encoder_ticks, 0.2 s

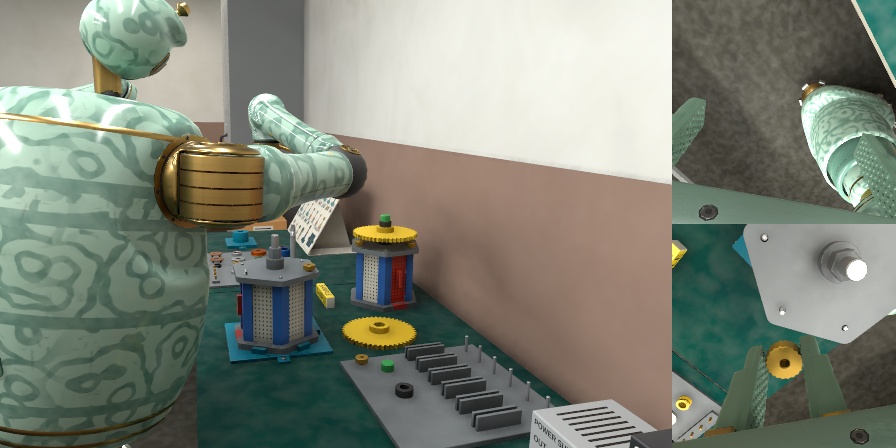R joints 97 1 -68 79 137 -143 -157, 497 35 275, 1 0 -100, -95 -31 -1, 25. L joints 149 80 -117 118 156 -134 87, 382 399 322, 0 1 -100, 0 -100 -1, 110. Torso joints 268. Base. Camera -399 -734 487, 82 54 -20, 55 -83 1
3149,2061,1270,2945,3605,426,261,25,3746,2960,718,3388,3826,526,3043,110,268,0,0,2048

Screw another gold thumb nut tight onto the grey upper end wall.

3138,2062,1272,2947,3593,428,257,0,3745,2959,718,3387,3826,526,3043,110,268,0,0,2048
